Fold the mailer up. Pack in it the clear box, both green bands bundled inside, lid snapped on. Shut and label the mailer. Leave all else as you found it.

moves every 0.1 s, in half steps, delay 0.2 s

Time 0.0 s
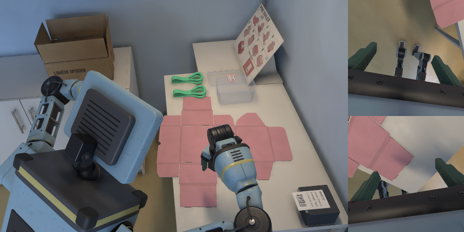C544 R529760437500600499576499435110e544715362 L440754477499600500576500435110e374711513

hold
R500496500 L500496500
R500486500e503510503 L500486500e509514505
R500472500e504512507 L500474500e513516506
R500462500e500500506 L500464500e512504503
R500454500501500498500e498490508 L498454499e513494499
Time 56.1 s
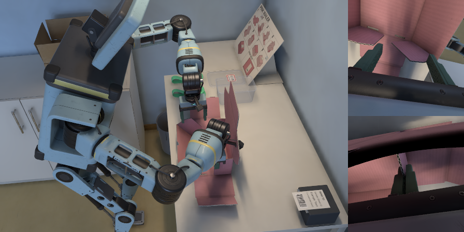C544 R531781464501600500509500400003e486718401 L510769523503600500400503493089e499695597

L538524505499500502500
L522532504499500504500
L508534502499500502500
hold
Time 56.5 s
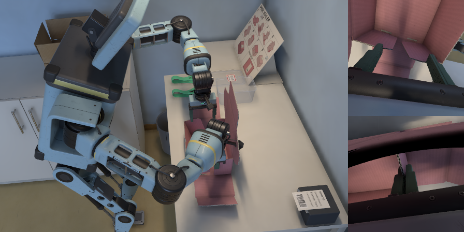C544 R531781464501600500509500400003e486718401 L520769523500600500400500493088e499695595

L497530503501500496500
L497530503
hold
R502504501499500502523
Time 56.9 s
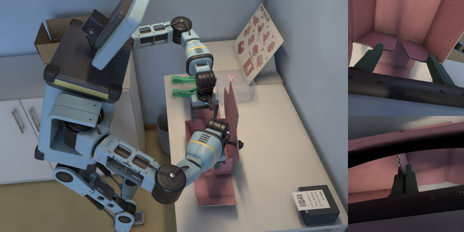C544 R531781464501600500509500400003e486718401 L520769523498600500400497493088e500696595

hold
hold
hold
R500476500502500501500
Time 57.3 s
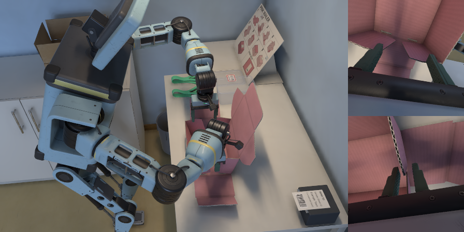C544 R530781464500600500509500400026e487718401 L520769523498600500400498493088e500696595

R496432501
R492410483502502499500 L497530503502500494495
R490426449504502501500e480460446 L499530504
R491456416504504501497 L501532502500498492492
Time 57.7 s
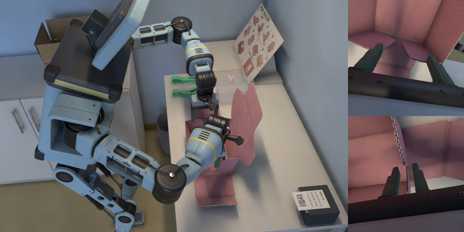C544 R530772464500600501509501400026e487716400 L520769523498600500400498493088e500696595

R492484398 L503530503
R493500392504502501500 L501530504500500492496
R496506391504502501500 L501532504e501506498
R496506391502502501500 L499532504502500492496
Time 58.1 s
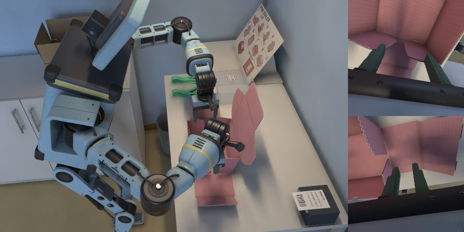C544 R527764446500600503506503400026e479710387 L522769523500600500400500492074e500696595

R493506392502502501497 L499532504502498492500
R494518396502502501500e442488454
R496540403502504501497
R501564425504504501500 L493530502
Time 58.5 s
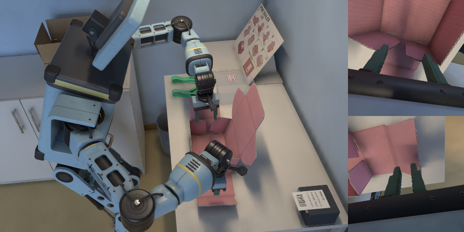C544 R526765422500600506505506400020e466708373 L523770523504600501400504491069e500695594

R501590454504502501497
R502580478
R502542492501500498497
hold
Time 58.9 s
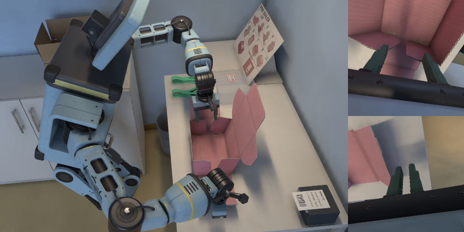C544 R525780408499600509503509400014e458711369 L523770523505600501401505491069e500695594

R500500500500500500497
hold
R502500501500502500497
L491530502500500500495
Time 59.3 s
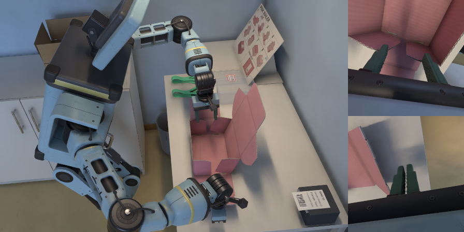C544 R525783408500600509503509400005e457713369 L523770523505600501401505491069e500695594

L487532502499500504500
L487530502498500508495
L485532502499498510500
L487530502499498510496
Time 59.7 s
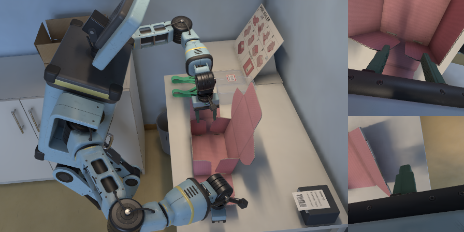C544 R525783408500600509502509400000e457713369 L523770523503600500400503491058e500695594

L485532502499498512500
L485532502498498514496
L485532502499498516500
L485532502499498518497
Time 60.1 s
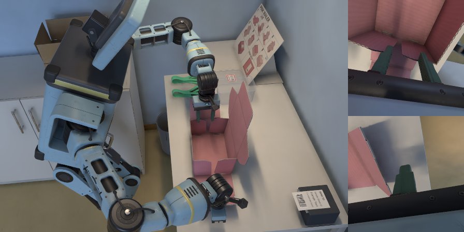C544 R525783408500600509502509400000e457713369 L521771523494600499401494490048e500697594

L487532502498498520500
L487532501497498518500
hold
hold
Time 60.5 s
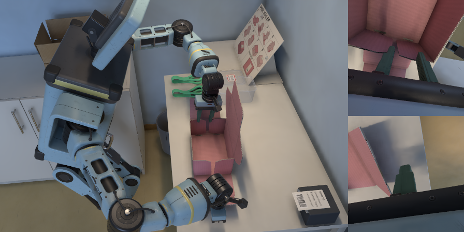C544 R525783408500600509502509400000e457713369 L520771523482598498402482489044e500699593

L491532502500500506500
L491532502499498512497
L491532502499498510500
hold
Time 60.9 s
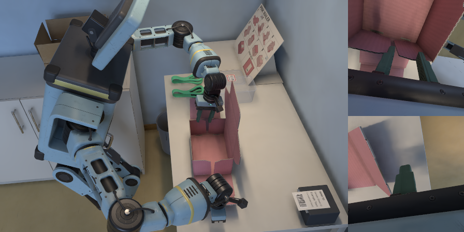C544 R525783408500600509502509400000e457713369 L520771523477597497404476488043e500700592

L493530502
hold
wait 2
R504530516506500502500
R507554533516500502500
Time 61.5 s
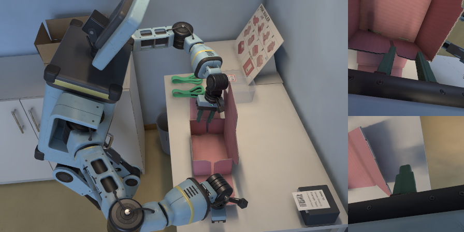C544 R525783408500600509502509400000e457713369 L519771523473596497404473488040e500701592

R506544560523498500500
R503516578525500499500e509516511
R500498587525500501500e511510512
R499488585523500500500e513510512
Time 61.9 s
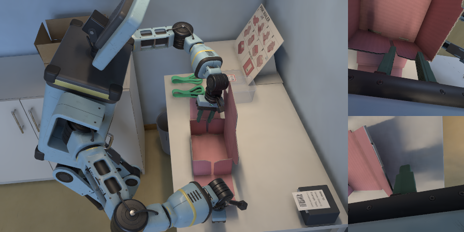C544 R526791417500598521503521402000e459717371 L519771523473596497405473488040e500701592

R501466571515500500500
R500442552
R501426554
R498426566500498500522
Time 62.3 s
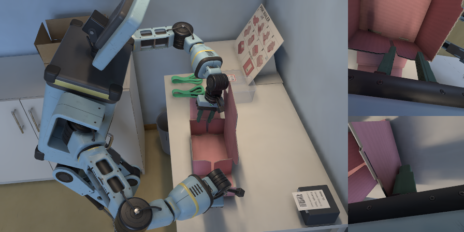C544 R525786433499594534502534406000e462719373 L519771523473596497405473488040e500701592

R499440570
R498458564502500501540
R499478560
R501492556499500502522e530498525
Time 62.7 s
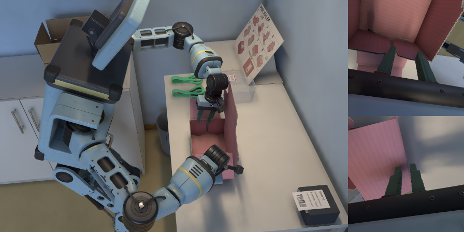C544 R525771446500594534503534406025e467715376 L519771523473596497404473488040e500701592

R500502558
R499508560500500500508
R499508560496500501500
R501506556489500501513
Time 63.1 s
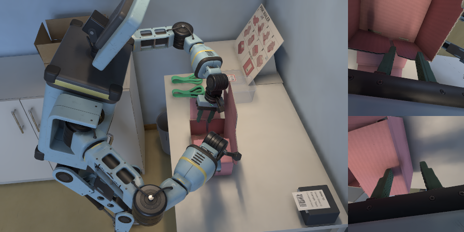C544 R525769459499594534502534406061e473715381 L519771523473596497404473488040e501701592

R502504552487500501500
R500508544490500499500
R501518525492500500500
R502530509494500500495
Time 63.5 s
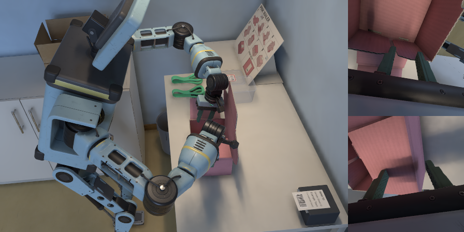C544 R524770470499596528502528404075e480716390 L519771523473596497404473488040e501701592

R502538499494500500500
R503540497492500500489
R504542495487500501500
R501544496484498499490e511504520
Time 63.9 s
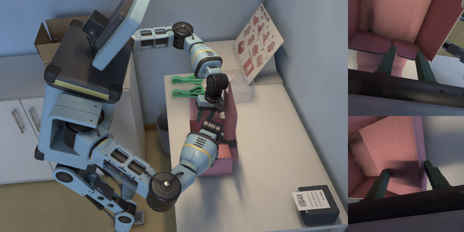C544 R524776471500598521502521402061e483719395 L519771523473596497404473488040e501701592

R501546490482500499490e510502517
R501544490484500499490
R503532482483500501475
R502522484483500501490
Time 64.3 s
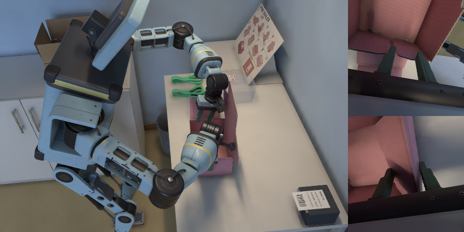C544 R524784469500600509502509400044e485719398 L519771523473596497404473488040e501701592

R503518490490498499489
R503514488496500499477
R502508486
R502506494
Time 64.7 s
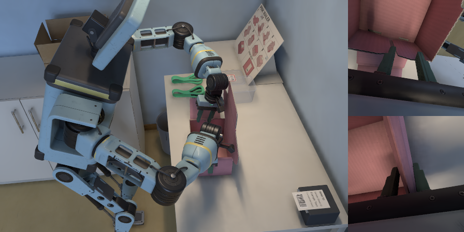C544 R524788466500600499502499400016e486720401 L519771523473596497404473488040e501701592

R502506499501498502497
hold
R502512501
R502520501
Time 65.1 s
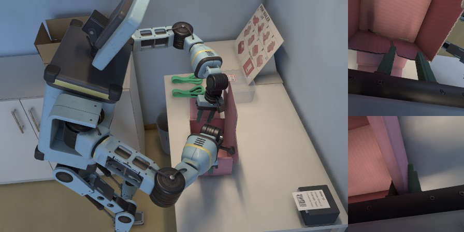C544 R524788465500600500502500400009e485720400 L519771523473596497404473488040e501701592

R502530501502500501500
R502538501
R500540500
R500542500
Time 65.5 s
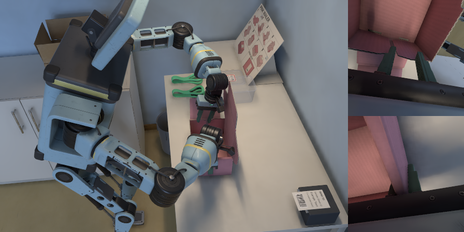C544 R525789465501600499502499400009e485720400 L519771523473596497404473488040e500701592

hold
hold
hold
R500524500 L494524500
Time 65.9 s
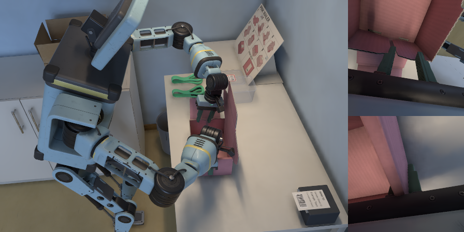C544 R525790465501600499502499400009e485721401 L519771523474596497404473488040e500701592

R499512502 L494514500
R499510502 L490476507501490498500e495478517
L485440523503476497460e487458540
L492442556504450495500e471458571
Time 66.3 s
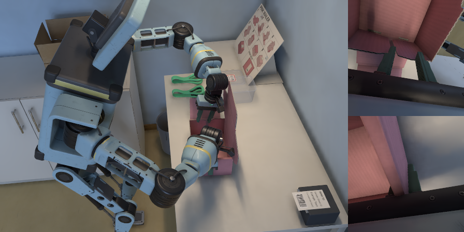C544 R525790465500600499502499400009e485721400 L519771523473596497405473487041e501701592

L497478591506426493500
L502500609508414494500
L502506609508414494500
L502510609508414494500e427494589
